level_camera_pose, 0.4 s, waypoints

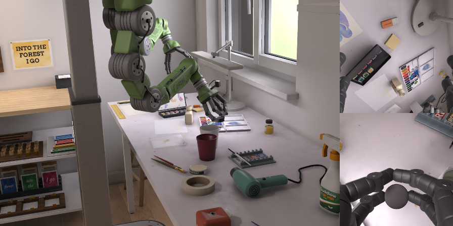R 199 536 1798, 52 80 -31, -60 8 -80, 0, tips 19 -8 140, 18 2 138, -18 21 145, -18 -22 146. L 36 412 2393, 40 87 -31, 84 -48 -25, 126, tips 18 74 147, 18 -74 147, -18 -74 147, -18 74 147. Base. Camera 649, -1 27 96, 100 5 0
R550634699552580469440508420000t500500500i500500500m500500500r500500500 L509603848540587469584452475126t500500500i500500500m500500500r500500500 B500500500

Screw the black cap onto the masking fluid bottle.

R548622685556575466443505418025t500484506i500520508m500497500r500503500
